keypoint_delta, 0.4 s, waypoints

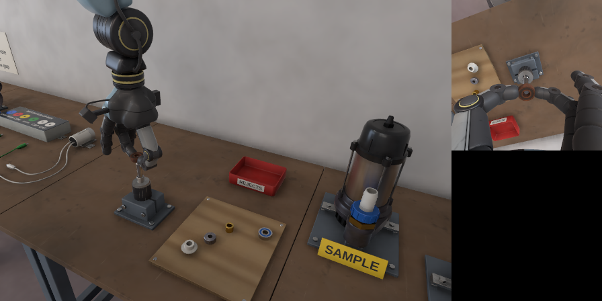R -189 364 581, -2 100 2, -69 -3 73, 23, tips 0 -25 157, 30 95 176, 0 22 160, -30 95 176. Camera 1274, 1 50 87, 100 -3 0

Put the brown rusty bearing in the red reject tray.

R500488499490500511510501490t500522488i500500500m500465477r500500500
